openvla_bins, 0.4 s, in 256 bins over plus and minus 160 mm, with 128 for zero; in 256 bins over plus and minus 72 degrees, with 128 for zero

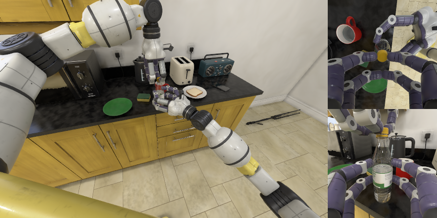R -29 -102 794, -68 -48 55, 73 -45 51, 51, tips 30 -38 234, 29 39 234, -29 38 234, -29 -38 234. L -56 -174 720, 1 75 66, 31 62 -72, 24, tips 30 24 210, 29 -26 210, -29 -10 209, -29 10 209. Camera 1450, 0 -76 -66

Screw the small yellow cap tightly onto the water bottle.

128 128 128 128 128 128 46 128 128 128 128 128 128 128 128 128 128 128 128 127 125 132 128 146 143 12 128 128 128 128 128 128 128 128 128 128 128 128
